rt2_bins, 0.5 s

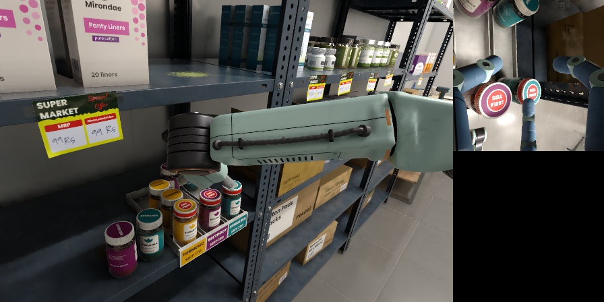R 542 112 1005, 60 -54 -59, -34 -84 42, 68, tips 0 -43 147, 35 21 147, -37 22 147. Base. Camera 104 416 1295, 72 -57 -40, -59 -80 8

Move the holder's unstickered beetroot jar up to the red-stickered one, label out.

0 206 149 122 115 110 178 132 128 128 128 129 128 128 128 128 128 128 128 128
